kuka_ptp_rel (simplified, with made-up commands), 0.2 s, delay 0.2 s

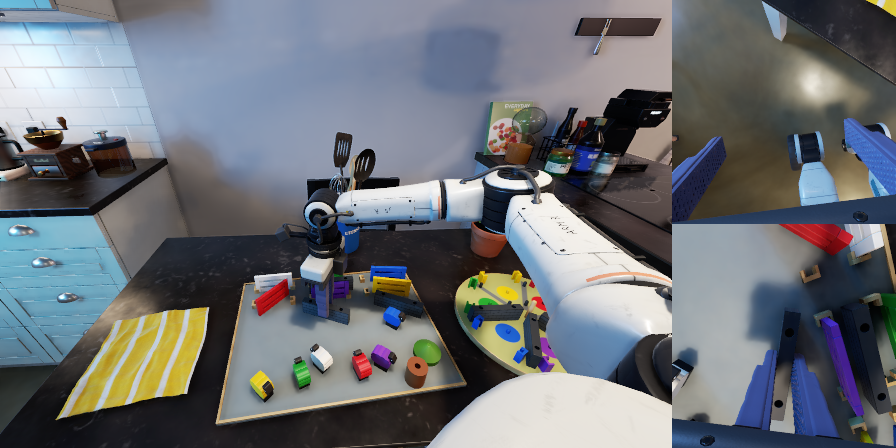R joints 89 58 -100 94 -92 79 8, 482 -339 36, 1 0 -100, 47 -88 0, 16. L joints 104 49 -88 115 104 -98 67, 396 194 200, 0 0 -100, 0 -100 0, 128. Torso joints 304. Base. Head -42 31. Camera 137 -60 527, 64 -57 -51, -67 -74 0

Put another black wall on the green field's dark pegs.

R: PTP_REL {A1 1.35, A2 0.55, A3 0.74, A4 0.74, A5 0.70, A6 1.83, A7 0.05}
R: GRIP(0.0)
L: PTP_REL {A1 0.02, A2 0.07, A3 0.02, A4 0.11, A5 0.01, A6 0.01, A7 0.04}
